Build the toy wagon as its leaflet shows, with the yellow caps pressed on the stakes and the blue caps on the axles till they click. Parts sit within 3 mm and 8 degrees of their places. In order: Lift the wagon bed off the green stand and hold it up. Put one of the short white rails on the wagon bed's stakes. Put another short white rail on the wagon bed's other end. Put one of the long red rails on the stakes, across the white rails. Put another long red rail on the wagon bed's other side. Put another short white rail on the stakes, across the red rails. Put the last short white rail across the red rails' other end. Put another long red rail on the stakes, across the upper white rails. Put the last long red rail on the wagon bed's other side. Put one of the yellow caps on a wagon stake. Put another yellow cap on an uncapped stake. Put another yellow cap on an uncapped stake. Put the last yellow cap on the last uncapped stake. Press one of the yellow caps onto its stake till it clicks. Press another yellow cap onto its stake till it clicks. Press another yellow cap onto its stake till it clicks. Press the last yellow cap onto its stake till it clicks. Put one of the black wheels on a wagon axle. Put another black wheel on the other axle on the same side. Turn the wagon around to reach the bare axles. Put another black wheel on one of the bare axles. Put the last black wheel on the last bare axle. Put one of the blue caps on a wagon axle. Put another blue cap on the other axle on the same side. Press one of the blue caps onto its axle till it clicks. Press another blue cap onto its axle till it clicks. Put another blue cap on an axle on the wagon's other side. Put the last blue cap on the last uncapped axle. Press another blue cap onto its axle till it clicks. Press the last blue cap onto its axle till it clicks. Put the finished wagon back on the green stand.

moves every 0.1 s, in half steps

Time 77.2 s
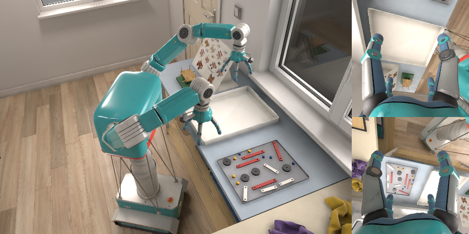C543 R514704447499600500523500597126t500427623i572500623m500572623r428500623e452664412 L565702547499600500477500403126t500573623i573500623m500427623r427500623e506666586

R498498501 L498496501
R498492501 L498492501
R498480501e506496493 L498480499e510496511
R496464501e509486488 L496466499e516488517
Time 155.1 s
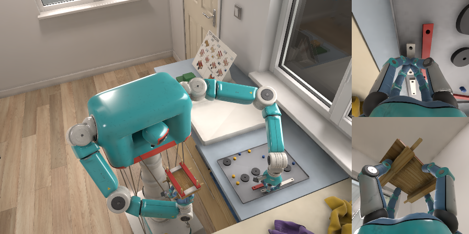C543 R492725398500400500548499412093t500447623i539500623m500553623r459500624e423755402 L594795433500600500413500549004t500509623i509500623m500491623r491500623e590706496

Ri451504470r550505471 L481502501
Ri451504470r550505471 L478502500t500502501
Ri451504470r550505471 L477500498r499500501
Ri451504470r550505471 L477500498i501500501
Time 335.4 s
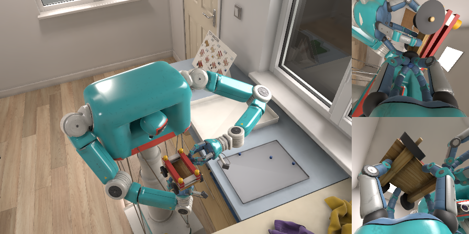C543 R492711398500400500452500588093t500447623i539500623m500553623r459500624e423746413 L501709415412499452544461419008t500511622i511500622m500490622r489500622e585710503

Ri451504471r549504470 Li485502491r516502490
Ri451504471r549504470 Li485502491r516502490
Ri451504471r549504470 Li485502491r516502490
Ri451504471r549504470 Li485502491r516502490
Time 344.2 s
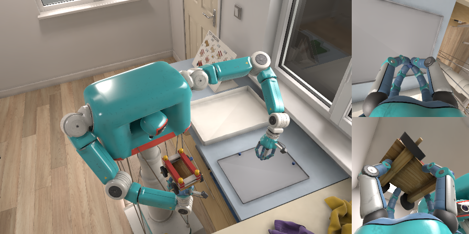C543 R492711398500400500452500588093t500447623i539500623m500553623r459500624e423746413 L585766457471593477474469409008t500510622i511500622m500489622r489500622e587682532

Ri451504471r549504470 L418440420472510530500
Ri451504471r549504470 L417438423472508530500
Ri451504471r549504470 L417434423473508532500
Ri451504471r549504470 L419432424473510532500
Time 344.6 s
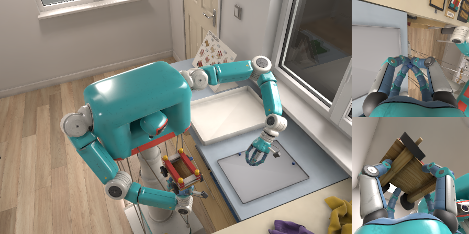C543 R492710398500400500452500588093t500447623i539500623m500553623r459500624e423746413 L566752439449577462478446419008t500510622i511500622m500489622r489500622e588686528

Ri451504471r549504470 L417430426472510533500e504532471
Ri451504471r549504470 L419426429470510534500e503534469
Ri451504471r549504470 L420424431470510534500
Ri451504471r549504470 L422422434468510535500
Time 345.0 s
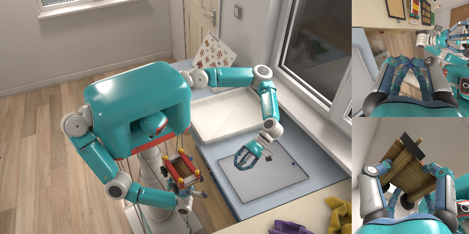C543 R492711398500400500452500588093t500447623i539500623m500553623r459500624e423746413 L548736423429552453489425434008t500510622i511500622m500489622r489500622e589694521

Ri451504471r549504470 L422418434467510537500
Ri451504471r549504470 L425416437464510540500
Ri451504471r549504470 L424414440463512542500
Ri451504471r549504470 L420422441466512539500
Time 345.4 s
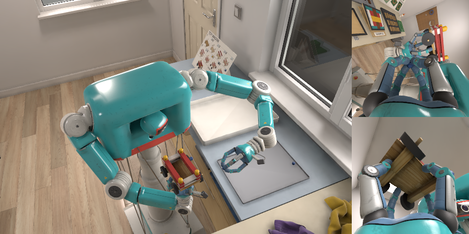C543 R492710398500400500452500588093t500447623i539500623m500553623r459500624e423746413 L532717409414515451509410456008t500510622i511500622m500489622r489500622e586708510

Ri451504471r549504470 L415434441472510533500
Ri451504471r549504470 L425458452483504521500
Ri451504471r549504470 L439480466493500507500
Ri451504471r549504470 L463494484
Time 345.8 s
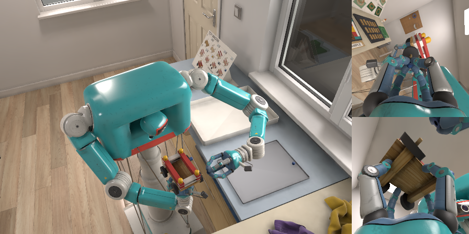C543 R492711398500400500452500588093t500447623i539500623m500553623r459500624e423746413 L517709400412499453519408466008t500510622i511500622m500489622r489500622e580718496

Ri451504471r549504470 L487498494
Ri451504471r549504470
Ri451504471r549504470
Ri451504471r549504470 L499498503
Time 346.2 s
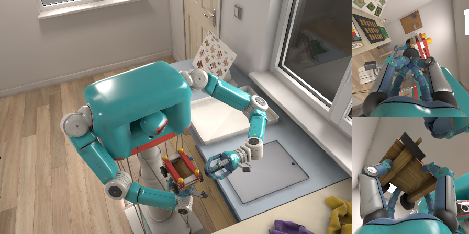C543 R492711398500400500452500588093t500447623i539500623m500553623r459500624e423746413 L516710399412499452519408466008t500510622i511500622m500489622r489500622e580719495

Ri451504471m500446480r549504470
Ri451504471r549504470
Ri451504471r549504470 L499498506
Ri451504471m500445480r549504470
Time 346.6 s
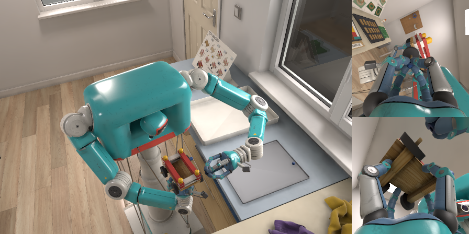C543 R492711398500400500452500588093t500447623i539500623m500553623r459500624e423746413 L516710400412499452519408466008t500510622i511500622m500489622r489500622e580719495

Ri451504471r549504470
Ri451504471r549504470
Ri451504471r549504470
Ri451504471r549504470
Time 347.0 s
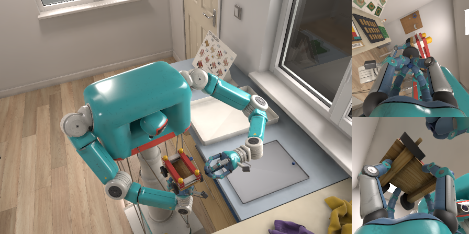C543 R492711398500400500452500588093t500447623i539500623m500553623r459500624e423746413 L516710400412499452519408466008t500510622i511500622m500489622r489500622e580719495

Ri451504471r549504470
Ri451504471r549504470
Ri451504471m500446480r549504470 L496496498t500489493i484501491r517501490
Ri451504471r549504470 L491492494
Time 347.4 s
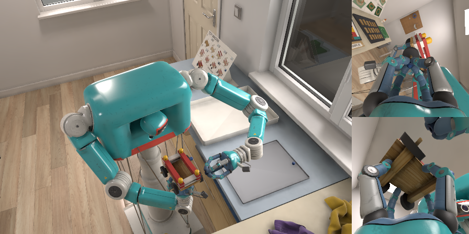C543 R492711398500400500452500588093t500447623i539500623m500553623r459500624e423746413 L516709399412499452519408466008t500510622i511500622m500489622r489500622e580719495

Ri451504471r549504470 L486492493
Ri451504471m500445480r549504470 L484496494
Ri451504471r549504470 L481496493
Ri451504471r549504470 L479496490
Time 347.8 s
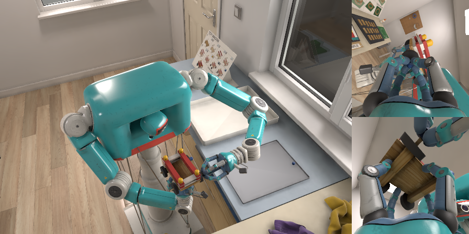C543 R492711398500400500452500588093t500447623i539500623m500553623r459500624e423746413 L512709397412499452519408466008t500510622i511500622m500489622r489500622e580718492

Ri451504471r549504470 L484496494
Ri451504471r549504470
Ri451504471r549504470 L497498502
Ri451504471m500446480r549504470
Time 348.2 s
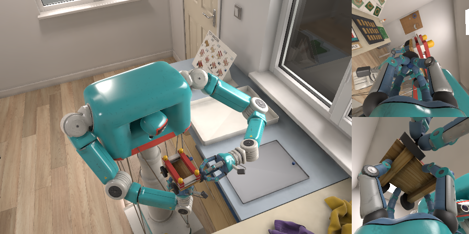C543 R492711398500400500452500588093t500447623i539500623m500553623r459500624e423746413 L511709397412499452519408466008t500510622i511500622m500489622r490500622e579719491

Ri451504471r549504470 Lt500490495i486501492m500514492r515501491
Ri451504471r549504470 Lt500496498i493500497m500507497r507500497
Ri451504471m500445480r549504470 L497498499t500501500i501500500m500499500r499500500
Ri451504471r549504470 Lt500502500i502500500m500498500r498500500
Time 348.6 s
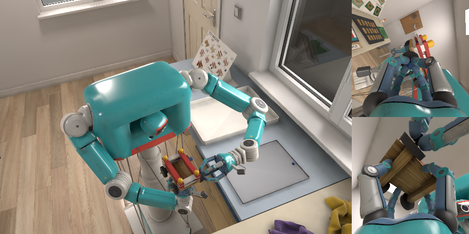C543 R492711398500400500453500588093t500447623i539500623m500553623r459500624e423746413 L511709397412499452519408466010t500511622i512500622m500488622r488500623e579719491

Ri451504471r549504470 L498496501t500503500i503500500m500497500r497500500
Ri451504471m500446480r549504470 L499496503t500504500i504500500m500496500r497500500
Ri451504471r549504470 L502496503t500505500i505500500m500494500r494500500
Ri451504471r549504470 L510498508t500505501i505500501m500496501
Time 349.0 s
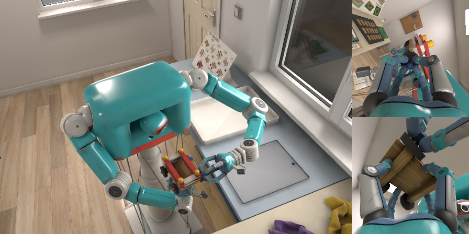C543 R492711398500400500452500588093t500447623i539500623m500553623r459500624e423746413 L511709397412499453519408466020t500516622i516500622m500483622r484500622e579719491

Ri451504471m500445480r549504470 L518498512t500504501i504500501m500497501
Ri451504471r549504470 L522498514m500498501r497500501
Ri451504471r549504470 L523498516
Ri451504471m500446480r549504470 L517498511t500501500i501500500
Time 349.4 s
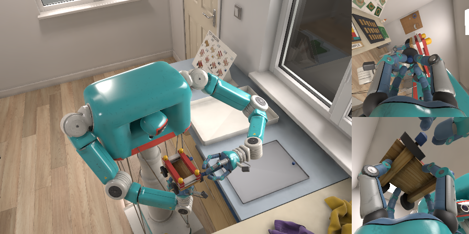C543 R492711398500400500452500588093t500447623i539500623m500553623r459500624e423746413 L516709400412499452519408466025t500519623i519500623m500481623r481500623e580718495

Ri451504471r549504470
Ri451504471r549504470
Ri451504471m500445480r549504470
Ri451504471r549504470
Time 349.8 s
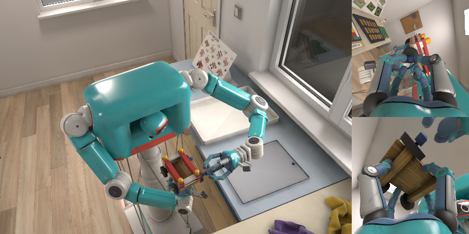C543 R492711398500400500452500588093t500447623i539500623m500553623r459500624e423746413 L516709400412499452519408466025t500519623i519500623m500481623r481500623e580718495

Ri451504471r549504470
Ri451504471m500446480r549504470
Ri451504471r549504470
Ri451504471r549504470
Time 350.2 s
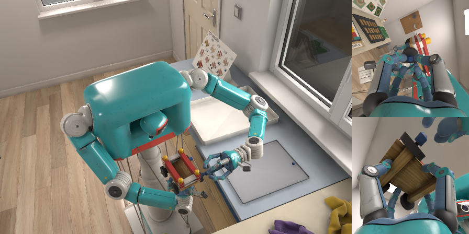C543 R492711398500400500452500588093t500447623i539500623m500553623r459500624e423746413 L516709400412499452519408466025t500519623i519500623m500481623r481500623e580718495

Ri451504471m500445480r549504470 Lt500495500i495500500m500505500r505500500
Ri451504471r549504470 L496496501
Ri451504471r549504470 L494498499t500495500m500505500r505500500
Ri451504471m500446480r549504470 L494498499500502500500t500495500i495500500m500505500r505500500
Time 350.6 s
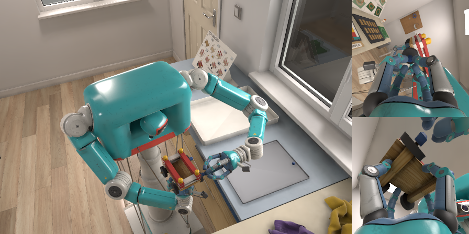C543 R492711398500400500452500588093t500447623i539500623m500553623r459500624e423746413 L516709399412499453519408466016t500514623i515500623m500485623r485500623e580718495

Ri451504471r549504470 L494498499t500495500i495500500m500505500r505500500
Ri451504471r549504470 L494496499t500495500i495500500m500505500r505500500
Ri451504471m500445480r549504470 L494496499t500495500i495500500m500506500r506500500
Ri451504471r549504470 L492498498t500495500i495500500m500506500r506500500
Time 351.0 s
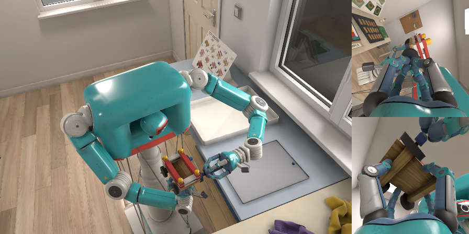C543 R492711398500400500452500588093t500447623i539500623m500553623r459500624e423746413 L515709399412499453519408465004t500508623i510500623m500491624r490500624e580719494

Ri451504471r549504470 L489498498498500501500t500495500i495500500m500506500r506500500
Ri451504471m500446480r549504470 L487496494t500495499i494500499m500506499r506500499
Ri451504471r549504470 L483496492t500498498i496500497m500505497r505500497
Ri451504471r549504470 L479496490t500494496i491500494m500510494r510500494
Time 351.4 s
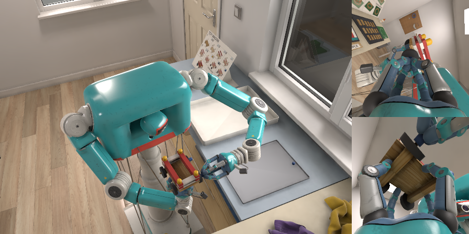C543 R491711398499400500453500588093t500447623i539500623m500553623r458500624e423747413 L513709397412499453519408466001t500507624i508500624m500492624r492500624e579719492

Ri452504471m500445480r549504470 L480496492i490500494m500510493r510500493
Ri452504471m500445479r550504470 Li491500495m500510494r510500494
Ri452504471r550504470
Ri452504471m500446480r550504470 L487496499r509500495
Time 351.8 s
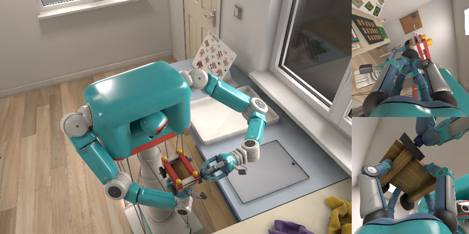C543 R491711398499400500454500589093t500447623i539500623m500553623r458500624e423747413 L512709397412499453519408466001t500507623i508500623m500492623r492500623e579719491

Ri452504471r550504470
Ri452504471r550504470
Ri452504471m500445479r550504469 L494496502
Ri452504471r550504469 L512496514
